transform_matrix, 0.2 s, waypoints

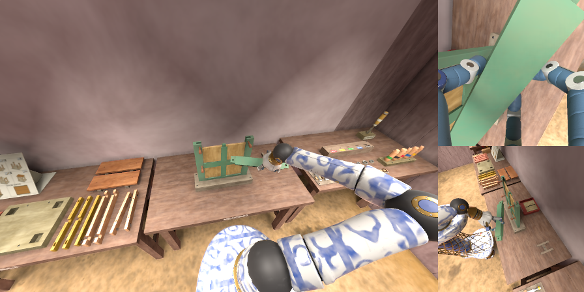R 476 -207 325, 46 -14 -88, -83 27 -48, 46, tips 0 -39 147, 22 17 145, -20 17 145. Base. Head -10 43. Camera 22 136 942, 72 -13 -68, -18 -98 0
matrix: -0.303 -0.833 0.463 0.476 -0.953 0.270 -0.138 -0.207 -0.010 -0.483 -0.875 0.325; gripper: 0.046; thumb: 0.000 -0.039 0.147; index: 0.022 0.017 0.145; middle: -0.020 0.017 0.145
base: 0.000 0.000 0.000
head: -0.178 0.750

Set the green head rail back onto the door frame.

matrix: -0.275 -0.754 0.597 0.498 -0.961 0.239 -0.140 -0.170 -0.037 -0.612 -0.790 0.361; gripper: 0.031; thumb: 0.000 -0.018 0.141; index: 0.022 0.001 0.142; middle: -0.021 0.002 0.142
